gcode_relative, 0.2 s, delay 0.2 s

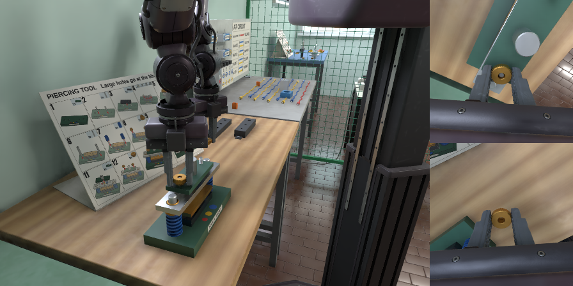R 295 -205 107, 0 1 -100, -89 -45 0, 26. L 391 45 131, 0 0 -100, -99 13 0, 26. Base. Camera 422 571 427, -17 -90 -39, -98 19 0

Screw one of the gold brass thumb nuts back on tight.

T1 G91 G1 X0.0 Y0.0 Z0.0 A0.0 B0.0 C0.0 S0.0
T2 G91 G1 X-0.3 Y0.2 Z-0.1 A-0.4 B0.1 C-12.1 S36.5
